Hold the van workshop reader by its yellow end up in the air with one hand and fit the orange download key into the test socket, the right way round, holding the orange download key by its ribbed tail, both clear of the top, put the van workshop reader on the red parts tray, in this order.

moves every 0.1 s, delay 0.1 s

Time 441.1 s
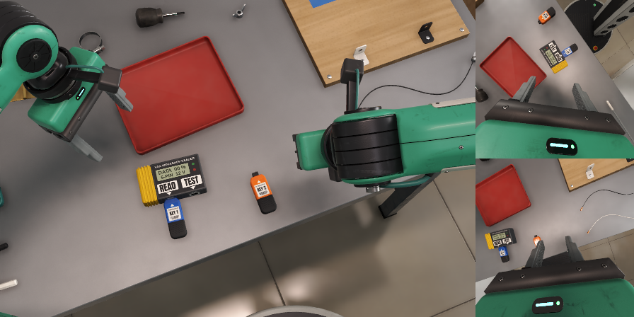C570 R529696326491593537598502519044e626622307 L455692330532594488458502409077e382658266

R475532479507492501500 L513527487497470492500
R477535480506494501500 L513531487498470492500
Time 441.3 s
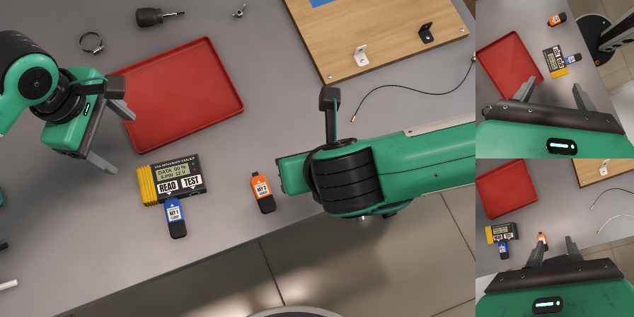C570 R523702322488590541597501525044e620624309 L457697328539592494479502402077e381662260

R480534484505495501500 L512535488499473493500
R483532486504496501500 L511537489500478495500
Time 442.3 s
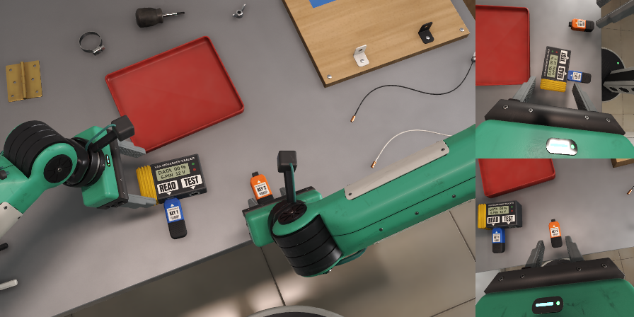C570 R513722314484587547594500534044e603636314 L463718322549586512523500403077e381670241

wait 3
R501498498 L502498498
hold
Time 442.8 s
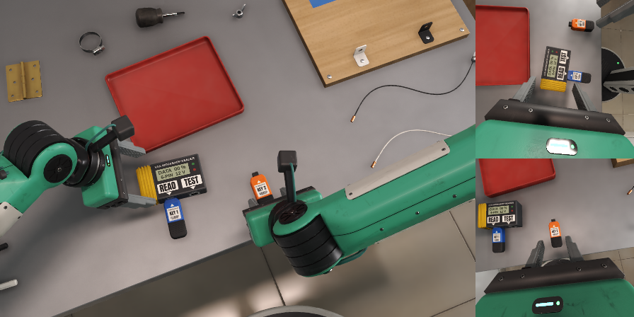C570 R513722314483587547594500534044e603636314 L463718322549586512523500403077e381670241

hold
R501499499
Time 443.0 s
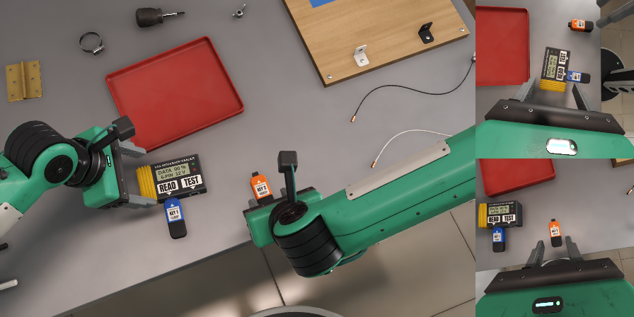C570 R513722314483587547594500534044e603636314 L463718322549586512523500403077e381670241

hold
R501501500 L500501499
R501507501 L500508499
R501514502 L500516499e499491504
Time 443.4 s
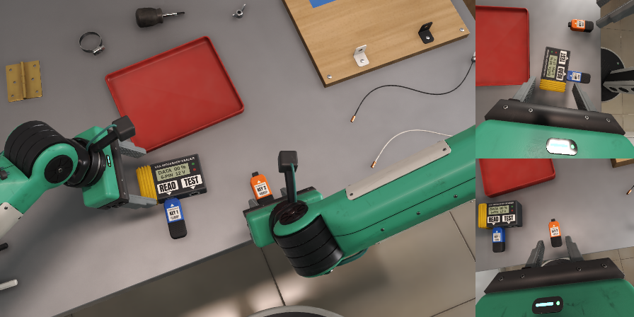C570 R513722314483587547594500534044e603636314 L463718322549586512523500403077e381670241

R501519501 L501522500500500501500e498485509
R501520501501500501500 L501523500e498485510
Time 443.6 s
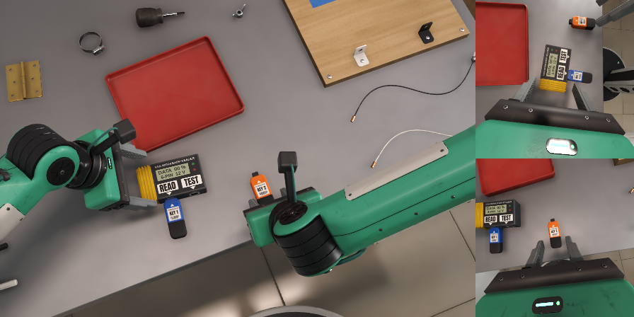C570 R513725314483587547594500534044e603638314 L463722322549586512523500403077e381668241

R501516500 L501519499e499488509
R501512499 L500514498e500492507
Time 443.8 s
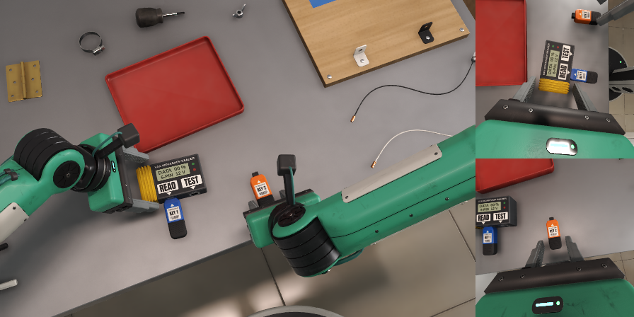C570 R513729315483587547594500534044e602641315 L463727322548587512523500403077e380665243

R500506499500500500500 L500507498
R500503499 L500503499
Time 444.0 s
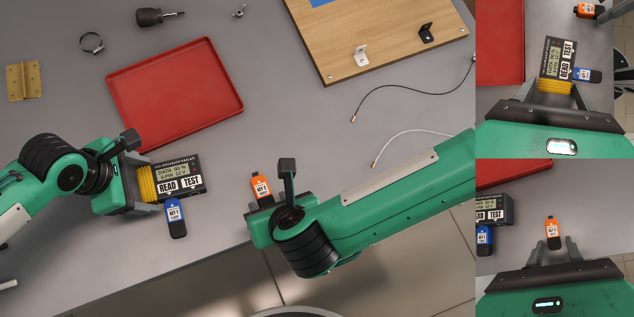C570 R513732315483586548594500534044e602643315 L463730322548587512523500403077e380663244

hold
hold
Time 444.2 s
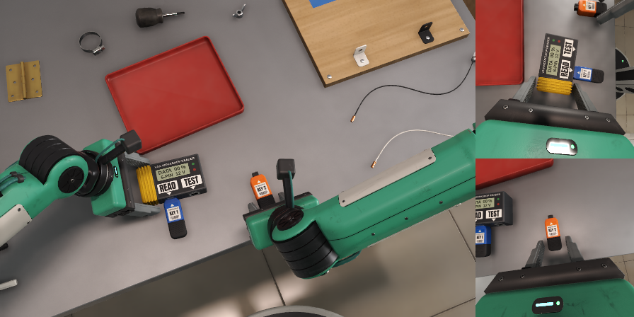C570 R513733315483586547594500534044e602644315 L463731322548587512523500403077e380663244

R501499499500500500460 L501499499500500500460
R501499499500500500460 L501499499500500500460
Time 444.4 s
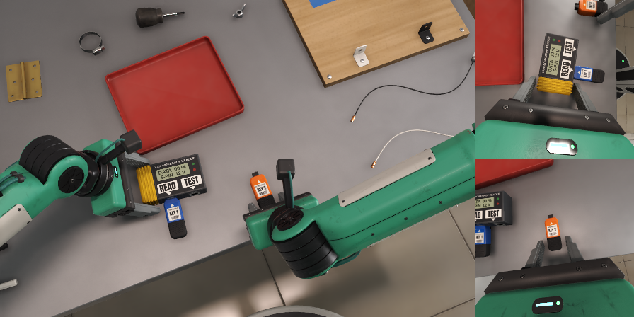C570 R513733315483586547594500534044e602644315 L463731322548587512523500403077e380663245

R501499499500500500460 L501499499500500500460
R501499499500500500472 L501499499500500500490
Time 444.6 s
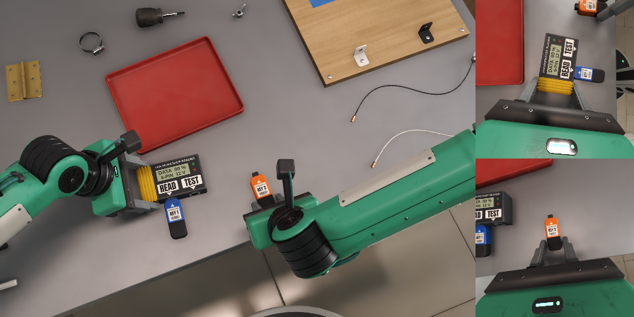C570 R513733315483586547594500534027e602644315 L463731322548587512523500403065e380663245

L501499499500500500490
L501499499500500500490
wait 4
R501492499 L500493499
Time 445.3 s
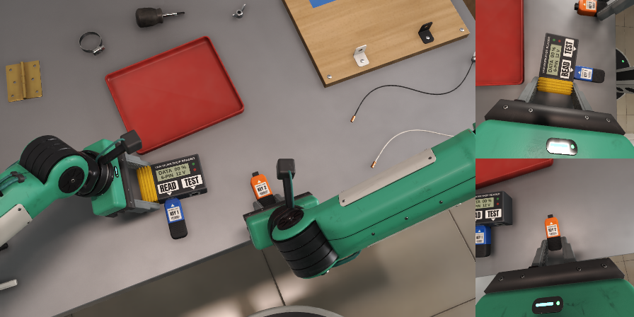C570 R513733315483587547594500534027e602644315 L463731322548587512523500403065e380663245

R501482499 L500486499
R501471498 L501477499500499500500
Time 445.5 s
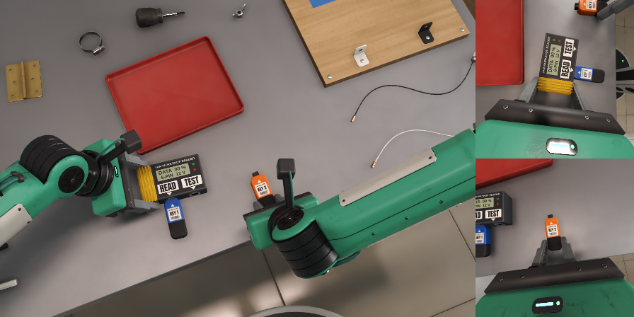C570 R513732315483587547594500534027e602643315 L463731322548587512523500403065e380663244

R498464497 L502471500
R487464494 L505467503500498500500
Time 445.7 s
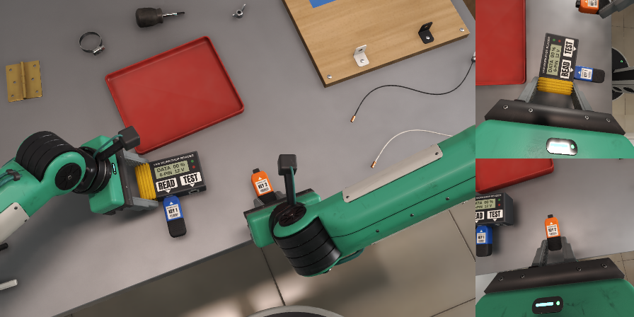C570 R513726315483587547594500534027e603639314 L463726322548587512524500403065e380663243

R475467490 L508468508500496499500
R469474488500501500500 L511473513500495499500
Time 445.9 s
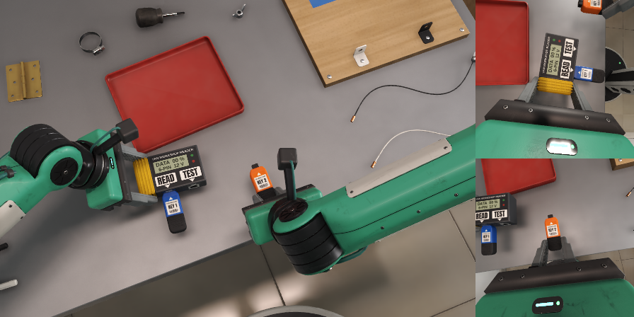C570 R511719314483587547594500534027e602635314 L464720323548587512525500403065e380663243

R470480490 L512479515500495499500
R476488495 L511485513500496500500
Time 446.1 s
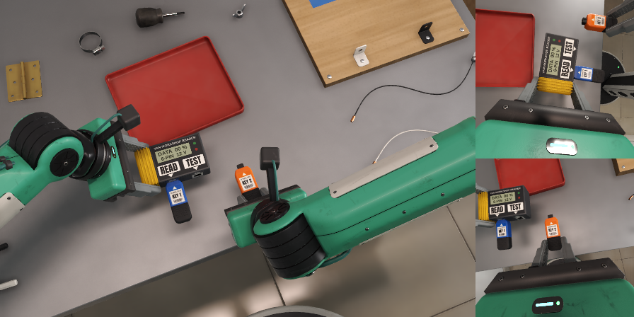C570 R504713312483587547594500533027e596632313 L466714325548587514529500404065e380662246

R483494499 L509489509501497500500
R490497501 L506493505
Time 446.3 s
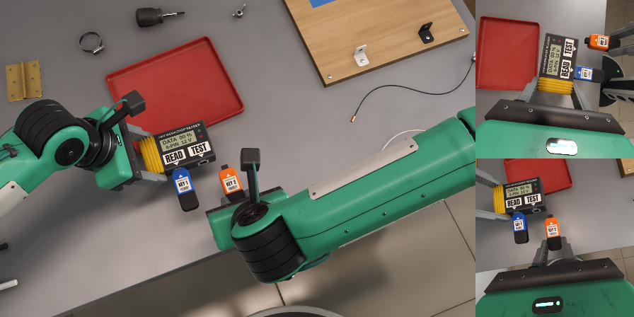C570 R499711311484587547595500533027e591631312 L468711329547587515532499405065e380661251

R495498500 L503495502
hold
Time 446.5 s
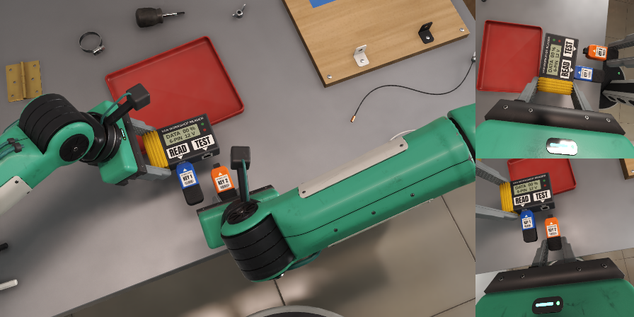C570 R496710311484587547594500533027e589631312 L469710330547587517533500406065e380660253

hold
hold
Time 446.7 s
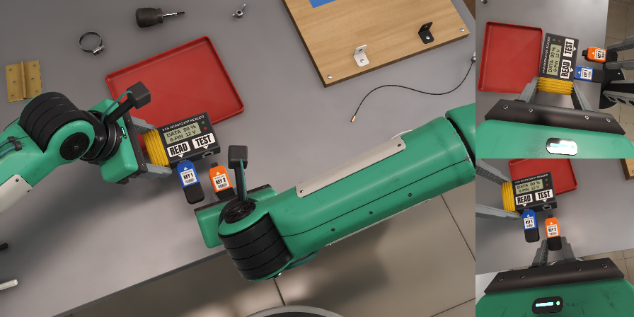C570 R496710311483587547594500533027e589631312 L469710330547587517533500406065e380660253

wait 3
R498499501501500500500
R495498504
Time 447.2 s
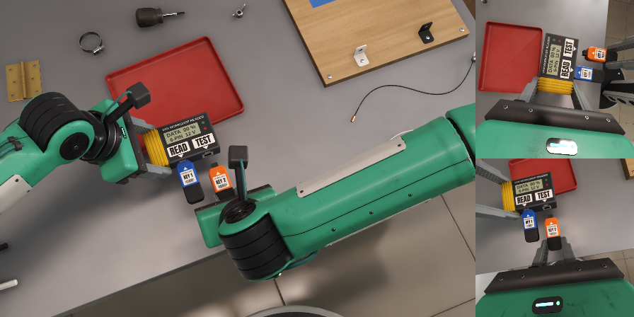C570 R496710311483587547594500533027e589631312 L469710330547587517533500406065e380660253

R495498506
R497499505
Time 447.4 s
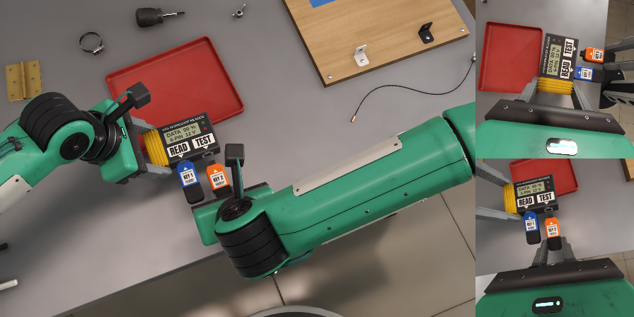C570 R494710313483586548594500533027e588631312 L469710330547587517533500406065e380660253

R500499503
R500499502
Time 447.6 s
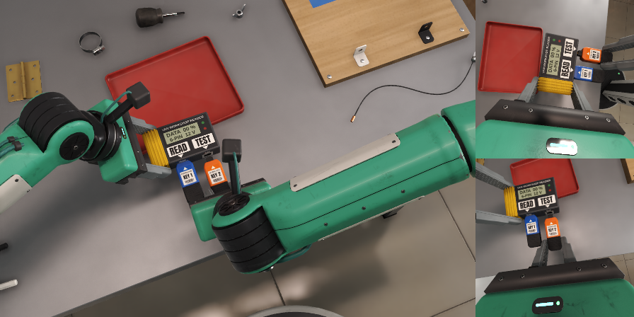C570 R494710314483586548594500533027e588632312 L469710330547587517533500406065e380660253

hold
hold
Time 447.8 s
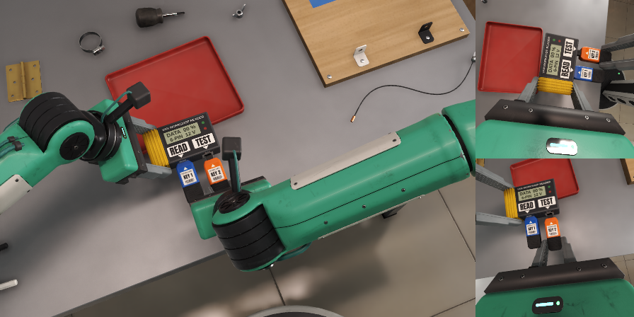C570 R494710315483586548594500533027e588632312 L469710330547587517533500406065e380660253

hold
R501499500
R500499500
